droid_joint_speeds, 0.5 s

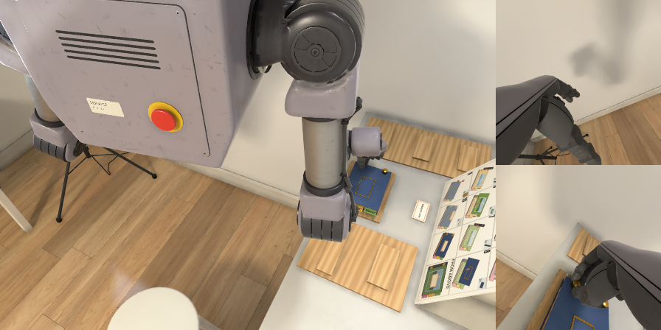R joints -8 7 88 -5 -41 18, 434 -338 780, 4 -1 -100, 98 -21 5, 5, tips 10 38 123, 21 58 124, 5 58 124, -12 43 56, -28 40 51. L joints 0 21 100 19 -62 4, 487 387 893, 0 0 -100, -100 0 0, 96, tips 15 12 123, 26 -105 124, 5 -106 125, -16 -106 122, -40 -102 103. Torso joints 644. Base. Camera -405 -270 1619, 65 23 -73, 28 -96 -5

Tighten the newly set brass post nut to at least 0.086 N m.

[0.27, -0.31, -0.43, -1.19, -0.69, 1.94, 1.00, 0.002, -0.007, 0.007, 0.000, 0.006, 0.004, 0.000, 0.001, 0.000, 0.000, 0.000, -0.002, 0.000, 0.000, 0.000, 0.00, 0.00, 0.00, 0.00, 0.00, 0.00, 0.00, 0.000, 0.000, 0.000, 0.000, 0.000, 0.000, 0.000, 0.000, 0.000, 0.000, 0.000, 0.000, 0.000, 0.000, 0.000, 0.000, 0.000, 0.000, 0.000]
